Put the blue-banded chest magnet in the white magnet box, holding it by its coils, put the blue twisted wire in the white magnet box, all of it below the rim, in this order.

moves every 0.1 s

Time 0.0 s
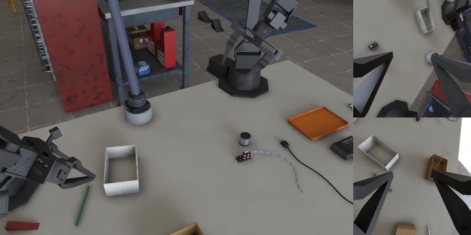C538 R456614348558575532570474434066 L539603427449584482419460543066

R501495500499500499500 L499494500498500501497
L504502498497503499500
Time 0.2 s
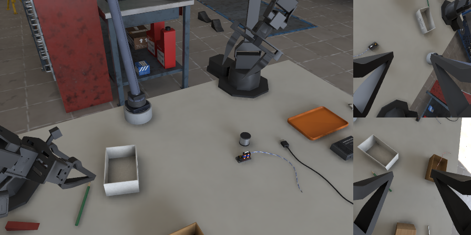C538 R456614348558575532570474434066 L539603427449584482419461543063

L511516493496508496492
L520532487494514493500
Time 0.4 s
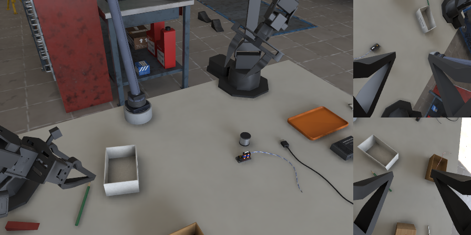C538 R456614348558575532570474434066 L541605426450585482421464549056

L528547481491521489493
L533555477489526487500
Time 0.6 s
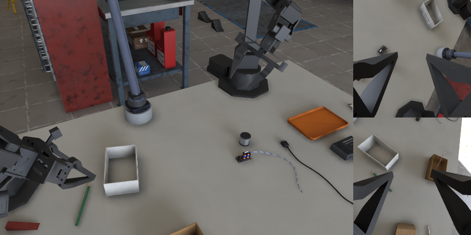C538 R456614348558575532570474434066 L545612423453587484426471560050

L537559476488529486493
L538561476488530486500
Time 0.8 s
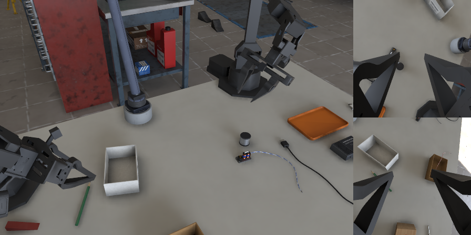C538 R456614348558575532570474434066 L550621419458589486435481574043

L539562476489531486496
L531562478490528488500
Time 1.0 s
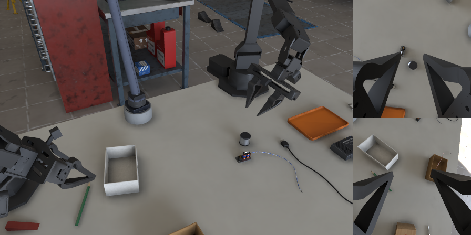C538 R456614348558575532570474434066 L556631416462592487448491585039

L519563481492524490500
L506557486495517493500
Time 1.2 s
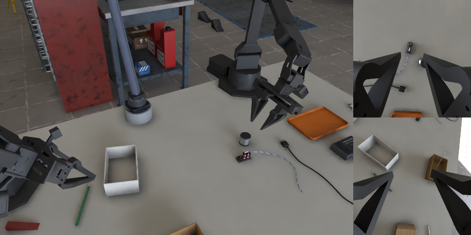C538 R456614348558575532570474434066 L559640413465593488460497591039

L496547490497511496500
L492532494
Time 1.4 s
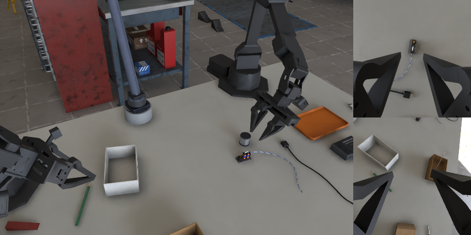C538 R456614348558575532570474434066 L559648412467594489465499594039

L493518497499503499500
hold
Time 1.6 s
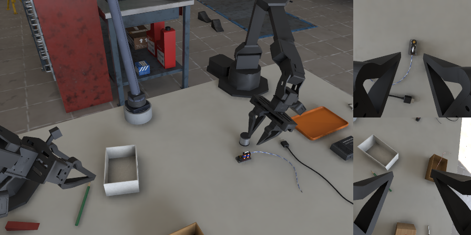C538 R456614348558575532570474434066 L558651411467594489466499594039

hold
L498501499499501499494
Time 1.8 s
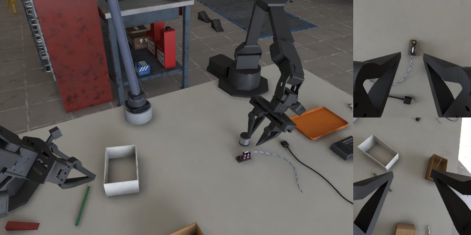C538 R456614348558575532570474434066 L558651411467594489466499594038

L497509498499505497500
L496518497500509495495
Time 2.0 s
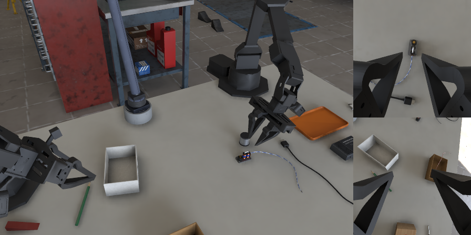C538 R456614348558575532571474434066 L558652411468594490468500595029

L494527497500511494500
L492531497500509495500
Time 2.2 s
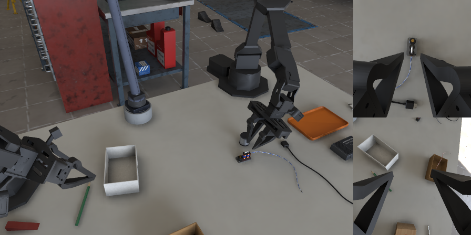C538 R456614348558575532571474434066 L557657412471595493474499597029

L490529495499506497500
L489525495
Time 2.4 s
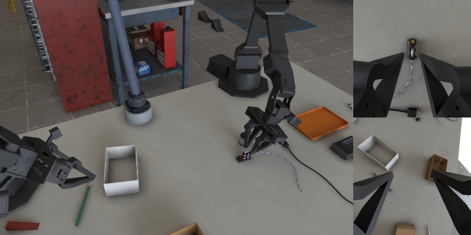C538 R456614348558575532571474434066 L556662411472596494477500597029

L492518497
L494509498500501500497
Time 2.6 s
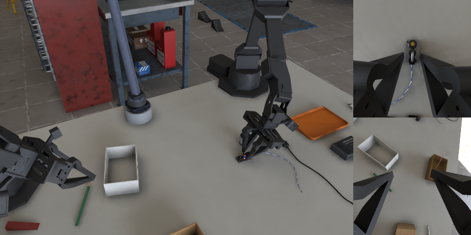C538 R456614348558575532571474434066 L555665410473596494478500597029

hold
hold
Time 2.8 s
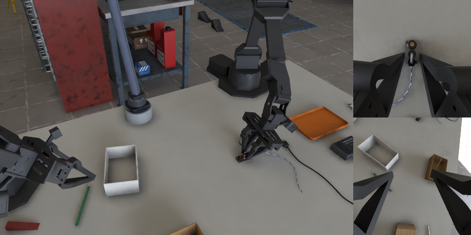C538 R456614348558575532571474434066 L554666411473596494478499598026

L498499498499500500500
L498498498499500500481
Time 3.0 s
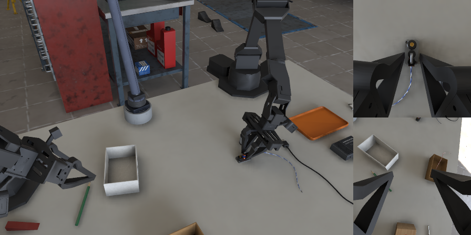C538 R456614348558575532571474434066 L554666411473596494478499598021

hold
L499498498
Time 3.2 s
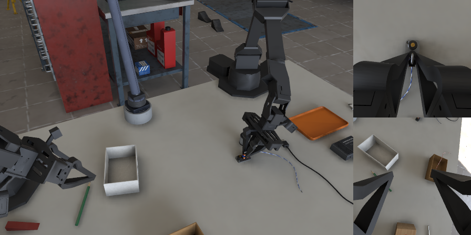C538 R456614348558575532571474434066 L554666411473596494478499598011

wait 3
L498479495497500500500
L495461493495501500500
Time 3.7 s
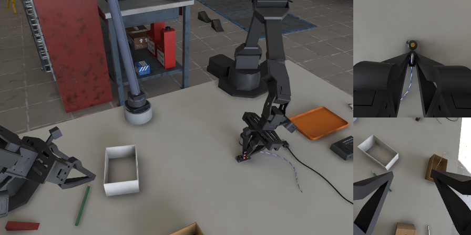C538 R456614348558575532571474434066 L554666411473596495478499597010

L484445491495503500500
L470434488494506500500
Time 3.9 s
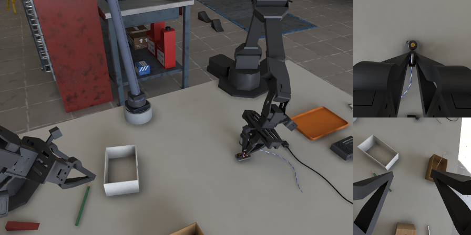C538 R456614348558575532571474434066 L553662411473596496478498598010

L452445488496509500500
L439463489498512500500
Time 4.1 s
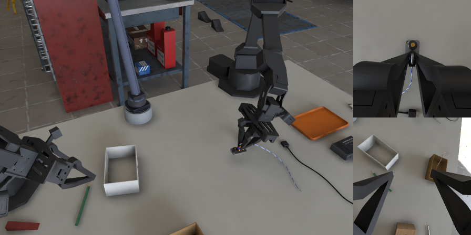C538 R456614348558575532571474434066 L548655409473596497482498598010

L431476488498514500500
L427489489499515500500
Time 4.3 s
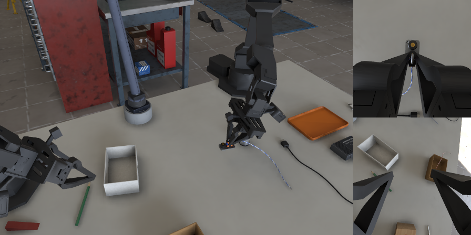C538 R456614348558575532571474434066 L538651408473596498488499599010

L426499489500514500500
L427505490500514501500
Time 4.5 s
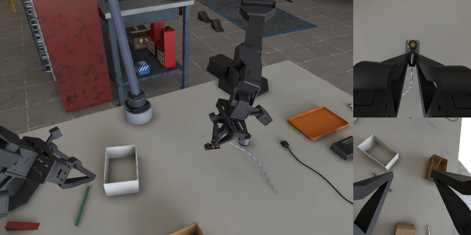C538 R456614348558575532571474434066 L527651406473596500496499600010

L435515490499512501500
L447524492499510502500
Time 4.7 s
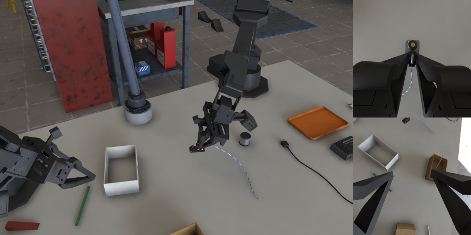C538 R456614348558575532571474434066 L517653405473596503503498600010

L464528495
L479528497499503501500
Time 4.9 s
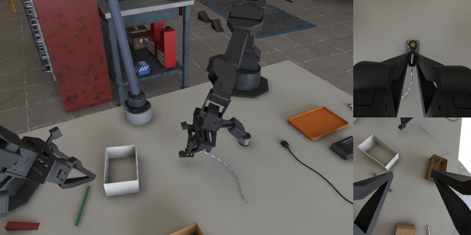C538 R456614348558575532571474434066 L510658404473596505508497600010

L489523497499502501500
L494517497
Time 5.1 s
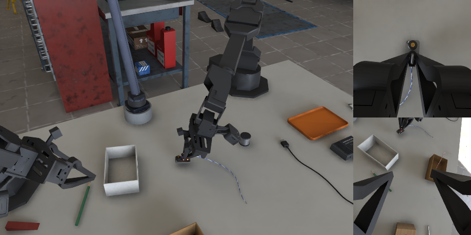C538 R456614348558575532571474434066 L509663404473596505509497600010

L496510498
L497503498499500501512
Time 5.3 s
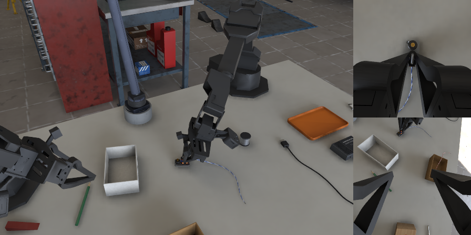C538 R456614348558575532571474434066 L508666404473596505509497600010

hold
hold
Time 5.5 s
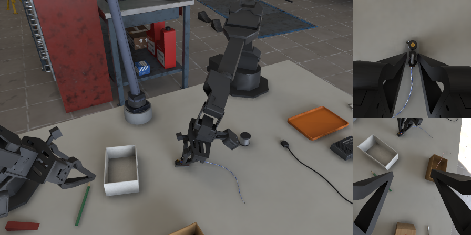C538 R456614348558575532571474434066 L508666404473596505509497600022

hold
L497497499
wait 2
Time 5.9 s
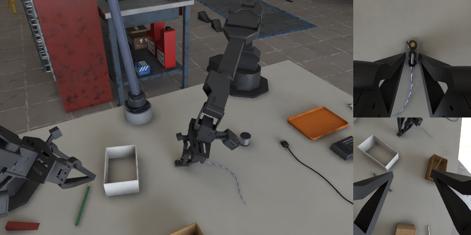C538 R456614348558575532571474434066 L508666404473596505509497600022

R506500506495494498500 L500478496497500502500
R513504513489488498496 L503460494495499502500
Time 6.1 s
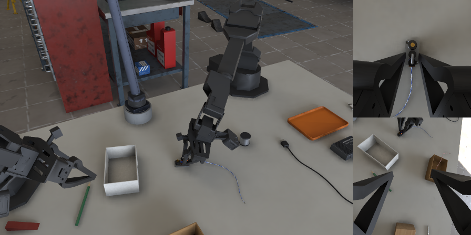C538 R456614349557576532572473436066 L508667404473596506509497600022

R522510522482480497500 L507444494
R529515529477474496494 L510429495493499502505
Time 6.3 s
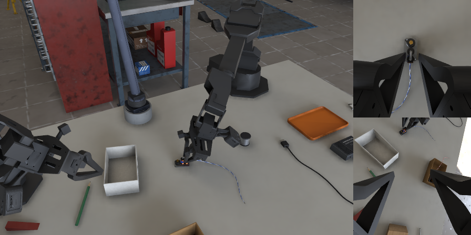C538 R460616352555578530578466447060 L510663404473596506509496600022

R534516534473469496500 L512420506490499500500
R537515537471466495497 L514419521488499498507
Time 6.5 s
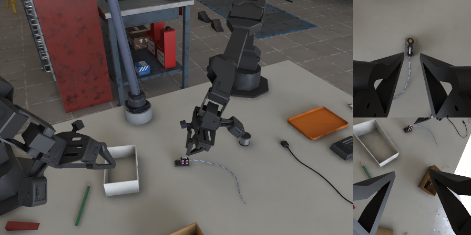C538 R464619357552581528584458466057 L512654405474597503508499600032

R538514539471464495500 L519424538487499497500
R540512539471463495497 L522433550486500496505
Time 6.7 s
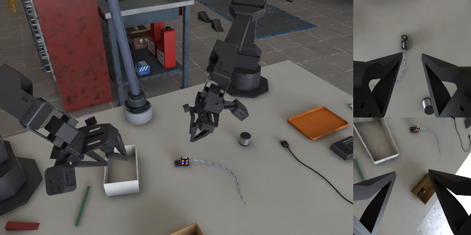C538 R469622363548584525588453490054 L515645411477597499508503600037

R539511539471462496500 L527445558486500496500
R539512539472461497497 L530456563486500496506
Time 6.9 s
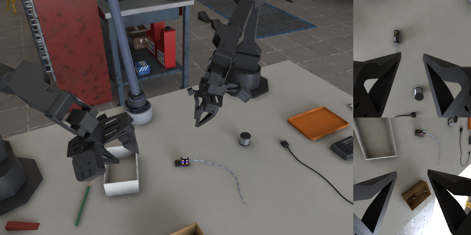C538 R475625369544587522587452515051 L519639420480598494508508599042

R539512539473461498500 L532465566486500496500
R539513540474460498497 L533470567486500496504
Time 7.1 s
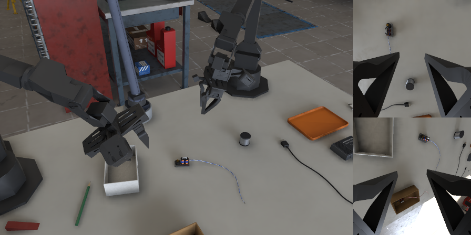C538 R480627375540590518581456539048 L524636431483598489508513599047

R538513541475460499500 L533473565487499497500
R537513541476459500497 L531476562488499497500
